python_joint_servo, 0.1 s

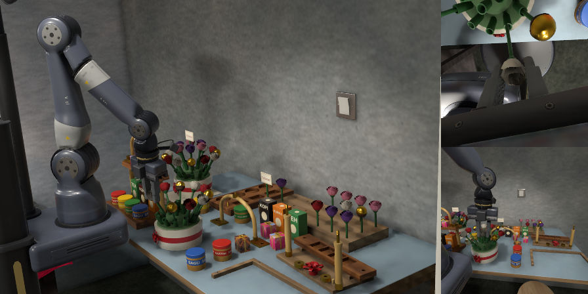R joints 45 5 131 12 47 117, 230 -124 1011, 8 13 -99, 17 -98 -12, 27. Torso joints 575. Base. Camera -514 -1550 1557, 56 79 -25, 81 -59 -7
arm.servo_j([0.790, 0.096, 2.281, 0.205, 0.813, 2.044])
arm.gripper.move(0.027)
torso.move(0.575)
base.move(0.000, 0.000, 0.000)

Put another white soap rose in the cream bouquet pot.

arm.servo_j([0.815, 0.112, 2.305, 0.208, 0.778, 2.011])
arm.gripper.move(0.023)
